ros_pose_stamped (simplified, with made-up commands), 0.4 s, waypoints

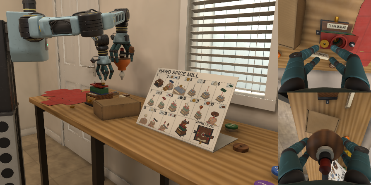R 490 -158 302, 0 0 -100, 92 39 0, 76, tips 18 -45 131, 19 47 131, -19 47 131, -19 -45 131. L 441 57 177, 7 4 -100, -47 88 0, 27, tips 19 22 130, 19 -21 131, -19 -21 131, -19 21 130. Base. Camera 158 -1412 406, 32 92 -21, 95 -32 1
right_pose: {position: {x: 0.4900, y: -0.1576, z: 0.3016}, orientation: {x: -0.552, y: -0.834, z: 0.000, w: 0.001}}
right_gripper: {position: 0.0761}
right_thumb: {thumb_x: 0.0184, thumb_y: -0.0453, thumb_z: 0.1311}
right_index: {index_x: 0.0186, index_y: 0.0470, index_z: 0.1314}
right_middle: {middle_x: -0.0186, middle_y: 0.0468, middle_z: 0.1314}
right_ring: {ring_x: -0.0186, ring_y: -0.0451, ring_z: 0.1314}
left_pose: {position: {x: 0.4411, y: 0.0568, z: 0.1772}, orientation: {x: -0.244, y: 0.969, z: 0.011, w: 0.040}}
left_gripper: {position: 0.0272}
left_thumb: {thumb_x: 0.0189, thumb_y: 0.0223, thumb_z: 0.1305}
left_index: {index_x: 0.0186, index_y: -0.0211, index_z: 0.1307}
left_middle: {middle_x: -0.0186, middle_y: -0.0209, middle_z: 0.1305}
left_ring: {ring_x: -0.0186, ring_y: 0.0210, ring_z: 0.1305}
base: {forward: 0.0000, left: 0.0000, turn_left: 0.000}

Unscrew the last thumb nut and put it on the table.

right_pose: {position: {x: 0.4899, y: -0.1576, z: 0.3029}, orientation: {x: -0.552, y: -0.834, z: 0.001, w: 0.000}}
right_gripper: {position: 0.0614}
right_thumb: {thumb_x: 0.0177, thumb_y: -0.0167, thumb_z: 0.1280}
right_index: {index_x: 0.0226, index_y: 0.0030, index_z: 0.1224}
right_middle: {middle_x: -0.0146, middle_y: 0.0038, middle_z: 0.1224}
right_ring: {ring_x: -0.0146, ring_y: -0.0051, ring_z: 0.1224}
left_pose: {position: {x: 0.4417, y: 0.0571, z: 0.1532}, orientation: {x: -0.244, y: 0.969, z: 0.010, w: 0.041}}
left_gripper: {position: 0.0297}
left_thumb: {thumb_x: 0.0191, thumb_y: 0.0230, thumb_z: 0.1307}
left_index: {index_x: 0.0186, index_y: -0.0234, index_z: 0.1314}
left_middle: {middle_x: -0.0186, middle_y: -0.0236, middle_z: 0.1309}
left_ring: {ring_x: -0.0186, ring_y: 0.0238, ring_z: 0.1308}
base: {forward: 0.0001, left: 0.0002, turn_left: 0.000}
